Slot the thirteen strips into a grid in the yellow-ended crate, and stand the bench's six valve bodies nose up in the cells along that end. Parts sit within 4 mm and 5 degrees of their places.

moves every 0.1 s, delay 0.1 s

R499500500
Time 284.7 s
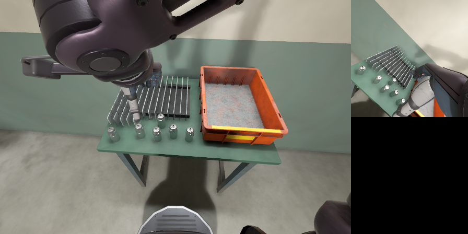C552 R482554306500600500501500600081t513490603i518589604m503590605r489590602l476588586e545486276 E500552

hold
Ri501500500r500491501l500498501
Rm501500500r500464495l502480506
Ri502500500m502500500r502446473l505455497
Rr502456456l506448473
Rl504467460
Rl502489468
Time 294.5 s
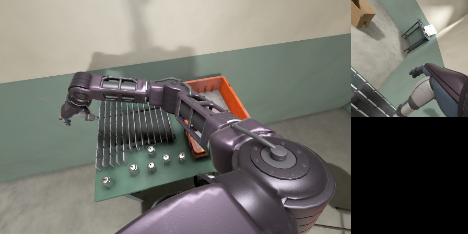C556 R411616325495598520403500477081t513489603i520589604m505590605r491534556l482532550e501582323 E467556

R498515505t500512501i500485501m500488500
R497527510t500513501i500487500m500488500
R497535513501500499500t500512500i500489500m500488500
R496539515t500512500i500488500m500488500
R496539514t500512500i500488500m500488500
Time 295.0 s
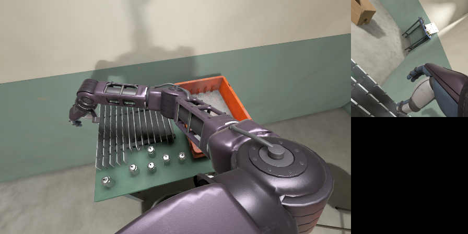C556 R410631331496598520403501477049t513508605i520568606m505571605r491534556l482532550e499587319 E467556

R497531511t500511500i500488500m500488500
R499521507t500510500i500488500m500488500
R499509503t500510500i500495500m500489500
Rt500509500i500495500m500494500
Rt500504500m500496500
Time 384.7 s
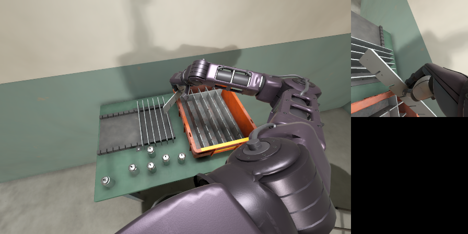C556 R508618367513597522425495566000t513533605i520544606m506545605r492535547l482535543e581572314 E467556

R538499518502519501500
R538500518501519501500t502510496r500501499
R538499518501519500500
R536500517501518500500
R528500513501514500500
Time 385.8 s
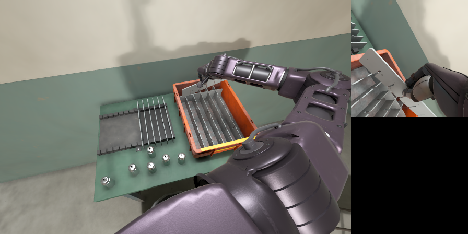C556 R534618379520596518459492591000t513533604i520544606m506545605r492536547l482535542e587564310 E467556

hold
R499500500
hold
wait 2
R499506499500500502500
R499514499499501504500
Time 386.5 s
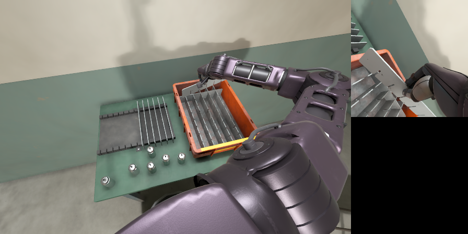C556 R534619379519597518459492591000t513533604i520544606m506545605r492536547l482535542e587564310 E467556

R500521499499502504500
R499524500500504503500
R498527501500508501500
R498527502500512500500
R498522502500513500500e488520504
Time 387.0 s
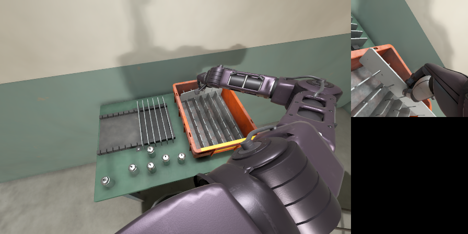C556 R533632380517598514470491595000t513533604i520544606m506545605r492536547l482535542e584573310 E467556

R498515501500512500500
R499512501
R499513500
R500516499
R500517499
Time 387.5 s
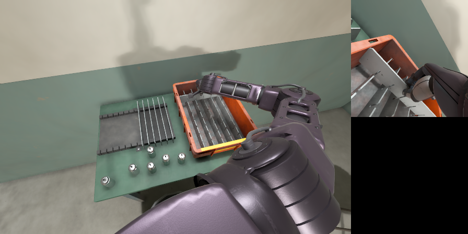C556 R533640381518598512481491598000t513533604i520544606m506545605r492536547l482535542e580579311 E467556

R499516499
R499513499
R499506499501501500500
hold
hold
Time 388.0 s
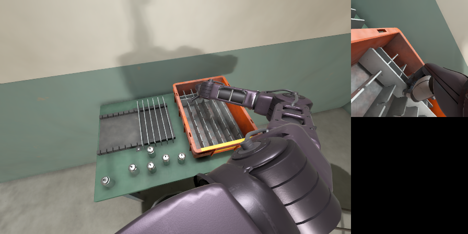C556 R533646381518597513481490598000t513533604i520544606m506545605r492536547l482535542e579582310 E467556

hold
hold
hold
R500499500
hold
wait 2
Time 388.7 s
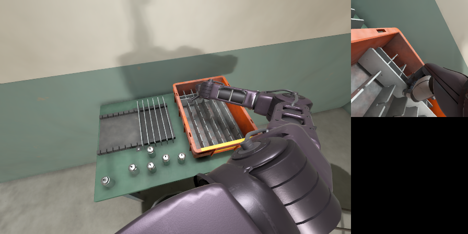C556 R533645381518597513481490598000t513533604i520543606m506545605r492536547l482535542e579582310 E467556

R500505499501500500500
R500510498502500500500
R500512498503500500500
R499511498503500501500t502507498i499496499m499497499
R499507499t501503500i500499500m500499500
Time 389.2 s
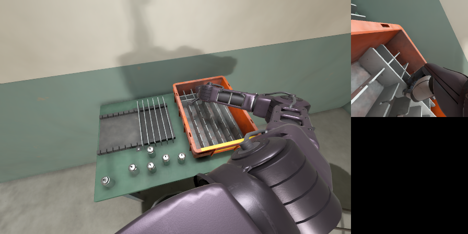C556 R534649381518597516481488597000t513533604i520544606m506545605r492536547l482535542e578585309 E467556

Rt500499500i500501500m500501500
Rt500497500i500503500m500503500
Rt500495500i500505500m500505500
Rt500493500i500512500m500507500r500500503l500499503
Ri500512499m500505500r500499503
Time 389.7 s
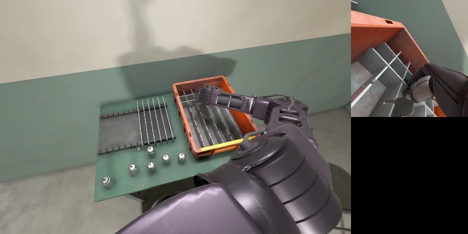C556 R534651381517597517481487597005t513529605i520545606m506549606r492536547l482535542e578586309 E467556

Rt500498500i500507499r500498506l500498505
Ri500501499r500500504l500499502
Rr500500502
Rt500501500r500500502l500500501
hold
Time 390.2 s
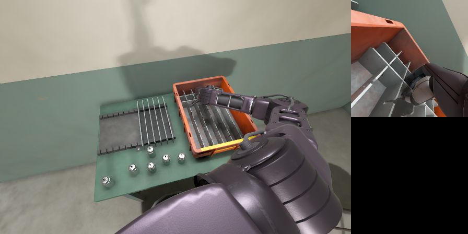C556 R534651381517597517481487597014t513526605i520553605m505553606r492534553l482533547e578586309 E467556

hold
Rr500500502l501500501
Rl501500502
hold
R499496499
R499486499
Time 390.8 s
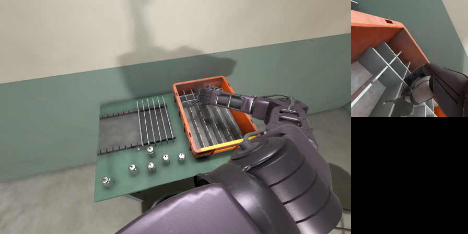C556 R534650380517597517481487597014t513526605i520553605m505553606r492534555l482533550e578585309 E467556

R499472499
R499458499
R497451498500499500500
R491454495500496499500
R485466491499491499500
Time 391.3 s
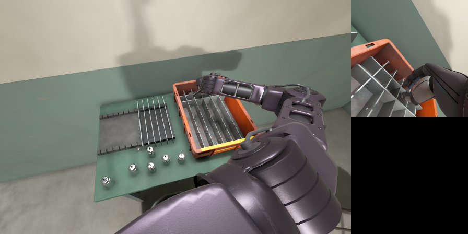C556 R532630380517597517479486597014t513526605i520553605m505553606r492534556l482533550e583575311 E467556

R479481489499486499500
R476492487499482499500
R473498486499481498500
R472500485499481498500
R471502484499481499500
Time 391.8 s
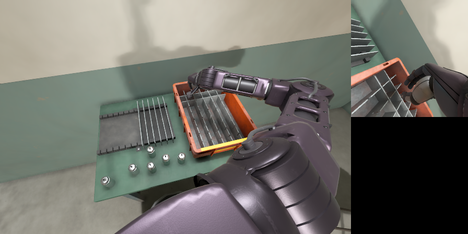C556 R520625373514597521451489586014t513526605i520553605m505553606r492534556l482533550e583573311 E467556

R471502484499480499500
R472501485499480499500
R472501485499481498500
R471500485499481498500
R471501484499481499500e491502507
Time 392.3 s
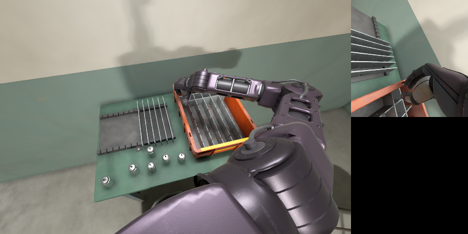C556 R505626366510597523423492564014t513526605i520553605m505553606r492534556l482533550e579576314 E467556

R472501485499481499500
R472501485499480499500
R472501485499481498500
R472501485499481498500
R471501484499481499500
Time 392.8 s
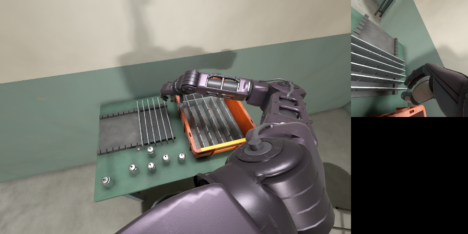C556 R490627358504597524406496534014t513526605i520553605m505553606r492534556l482533550e572579318 E467556

R472501485499481499500
R472503485499480499500
R471506485499481498500
R468510483499482498500
R463515480499483498500
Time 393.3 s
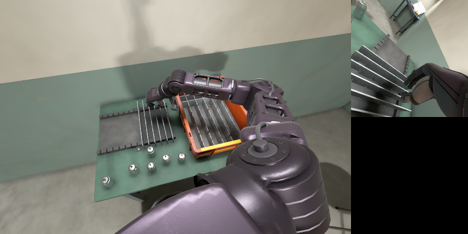C556 R475630350499597522400499500014t513526605i520553605m505553606r492534556l482533550e561583322 E467556

R460522478499484499500
R462524479499486499500
R470521484500490500500
R481513489500494500500
R492506494
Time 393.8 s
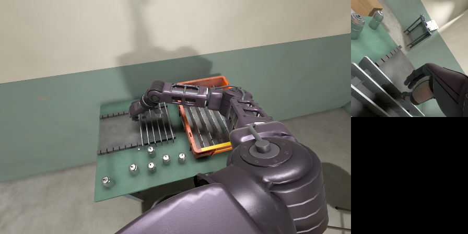C556 R458640342496598520402500478014t513526605i520553605m505553606r492534556l482533550e546591323 E467556

hold
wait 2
R499499499
R499502499
R499507499
R499514499
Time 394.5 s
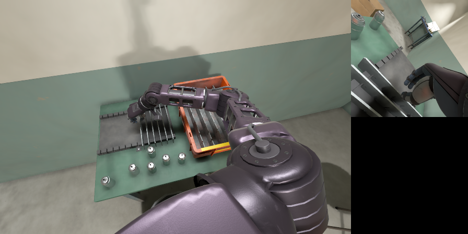C556 R457641342495598520403500478014t513526605i520553605m505553606r492534556l482533550e545592323 E467556

R499519499
R499521499
R499519499
R499513499
R499507499
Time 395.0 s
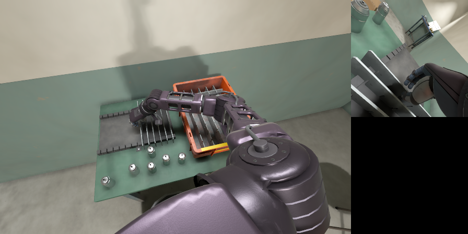C556 R457651342496598520403500478014t513526605i520553605m505553606r492534556l482533550e543595321 E467556

R499501499
hold
Rt500506500i500495500m500494500
hold
Ri500495500m500494500
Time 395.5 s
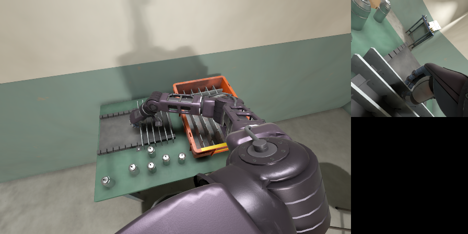C556 R457652342495598520403500478007t513530605i520549606m506549606r492534556l482533550e543596321 E467556

Rt500505500i500494500m500494500
Rt500505500i500494500m500495500
Rt500503499i500496499m500498499
Rt500506498i499499499m499497498r500500499
Rt501510496i499498498m499496497r500500497l500500498
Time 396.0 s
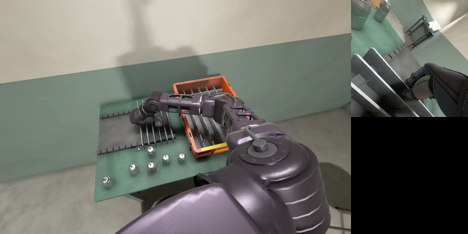C556 R457652342495598520403500478000t513532605i520545606m506545606r492534555l482533550e543596321 E467556

R500496499
R499487499t501510496i499495498m500494497
R499474499t501509497r500500498l501500498
R499459498r500500498
R501449499
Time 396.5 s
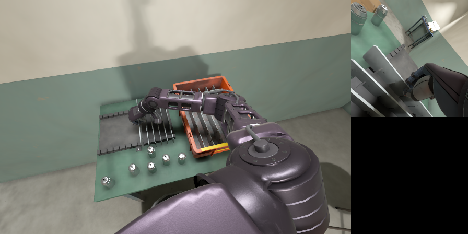C556 R457642342495598520402500478000t513533604i520545605m506545605r492534552l483533547e545592323 E467556

R504445500t501510497r500500498l500500498
R509450502500501500500
R516461505500506500500
R522473507500512500500i499496499r500500498l500501498
R527484509501516500500
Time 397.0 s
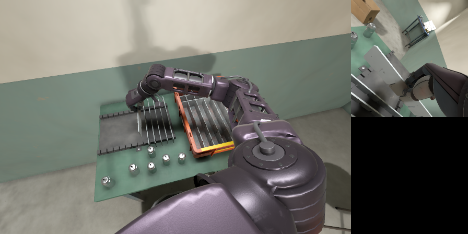C556 R464619344497598521401500486000t513534605i520545605m506545605r492534549l482533544e552582326 E467556

R530492509502518501500
R533497510502519501500e532490491
R535499511501518501500r499501499l500501499e532488490
R537500512501519500500e531487489
R536500513501519500500
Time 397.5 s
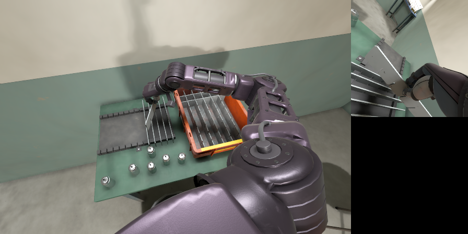C556 R481617350503597523402498520000t513534605i520545606m506545605r491535548l482535543e568577322 E467556

R536500513501519500500
R536500512502518501500r500501499
R536499512502518501500
R535499512501519500500
R536500512501519500500
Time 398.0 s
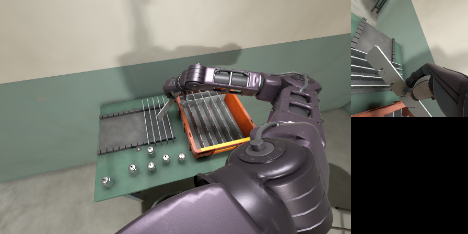C556 R501617357510597523414496551000t513534605i520545606m506545605r491535547l482535542e580570315 E467556

R536501513502519500500
R536500513502519500500
R536499513501519500500
R536499513501519501500
R537500513502519501500
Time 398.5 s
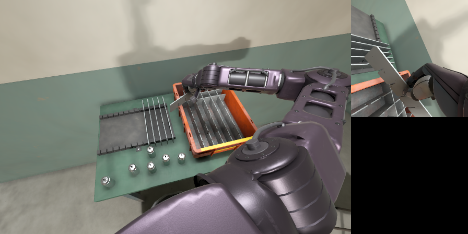C556 R521618364516596521437494578000t513534605i520545606m506545605r491535547l482535542e588561310 E467556

R535500512502518500500
R532499511501517500500
R525499509501513500500
R516500506501509500500
R507500502
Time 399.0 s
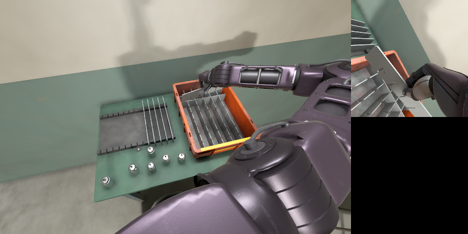C556 R536618370520596518459491591000t513534605i520545606m506545605r491535547l482535542e591555307 E467556

hold
hold
hold
hold
R499507500497497500500
R499514500495495501500
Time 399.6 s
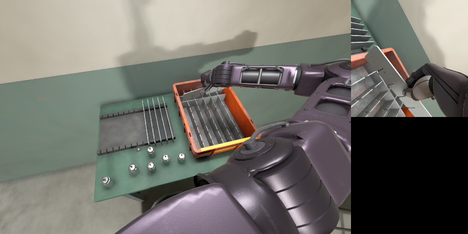C556 R536618370521596518460492591000t513534605i520545606m506545605r491535547l482535542e591556307 E467556

R499520500496495501500
R499524500497498500500
R498527500499504500500
R498527501500511500500
R498522502500513500500
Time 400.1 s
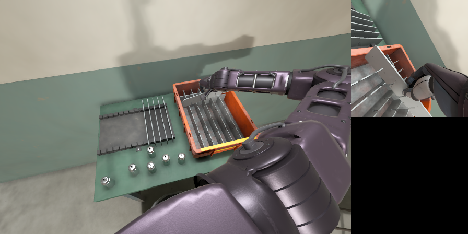C556 R536630370520597512459497591000t513534605i520545606m506545605r491535547l482535542e588563309 E467556

R498516502500512500500
R498513500500507500500
R499513499
R500515499
R500517499
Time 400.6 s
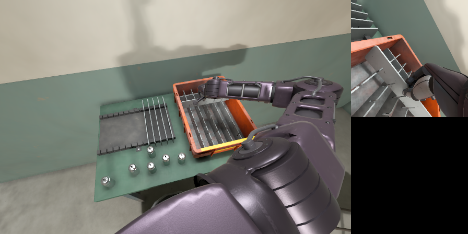C556 R536639371521597509472497596000t513534605i520545606m506545605r491535547l482535542e585571310 E467556

R499516499
R499513499
R499507499
hold
hold
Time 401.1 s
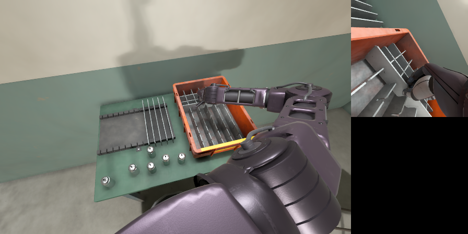C556 R536646370521597509472497596000t513534605i520545606m506545605r491535547l482535542e584574310 E467556

hold
R499504500
R499510500
R499513499
R500511499t500508497i500497499m499496498
R500506499t500503499i500499499m500499499
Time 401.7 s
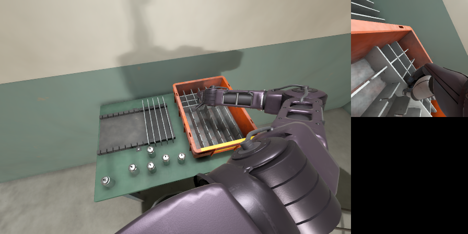C556 R536650371521597509472497596000t513534605i520545606m506545605r491535547l482535542e583577309 E467556

R499502499t500499500i500501500m500501500
Rt500497500i500503500m500503500
Rt500495500i500505500m500505500
R500500500t500493500i500507500m500507500r500500501l500498502
Rt500495500i500505500r500499505l500498504
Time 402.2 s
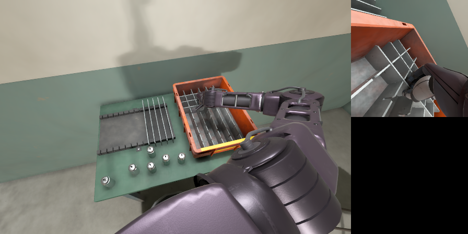C556 R536651370521597509472497596006t513530605i520549605m506549605r491535547l482535542e583578309 E467556

Ri500502500m500503500r500499504l500499503
Rr500499506l501499505
hold
Rr500500504
hold
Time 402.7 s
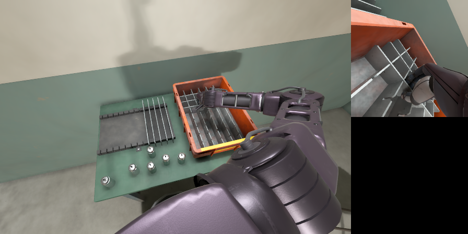C556 R536651371521597509472497596014t513526605i520552605m506553605r492534554l482532549e583577309 E467556

Rr500500501l500500501
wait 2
R499489499
R499476499
R499461499
R498451499
